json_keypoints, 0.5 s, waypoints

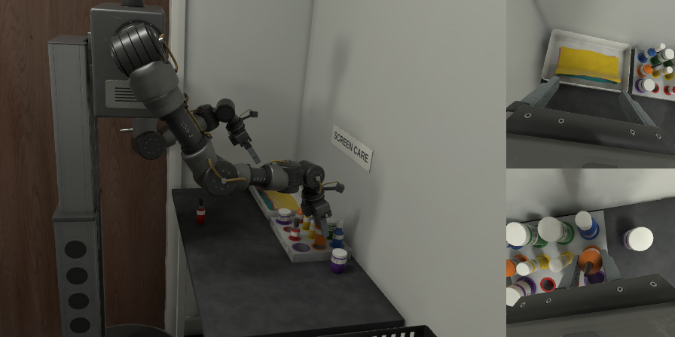R 635 -125 92, 34 4 -94, 14 -99 1, 37. L 484 279 205, 57 0 -82, 0 -100 0, 110. Base. Camera 99 -1439 797, 21 92 -34, 98 -19 7
{"right": {"points": [594.7, -129.8, 204.8, 631.1, -96.6, 91.8, 639.0, -152.8, 92.1]}, "left": {"points": [415.3, 278.4, 303.9, 484.0, 213.7, 205.3, 483.6, 343.7, 205.5]}, "base": [0.0, 0.0, 0.000]}

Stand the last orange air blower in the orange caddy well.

{"right": {"points": [593.8, -129.8, 197.7, 630.7, -98.8, 84.7, 638.0, -150.3, 84.9]}, "left": {"points": [415.2, 277.9, 304.1, 483.9, 213.3, 205.5, 483.5, 343.3, 205.7]}}
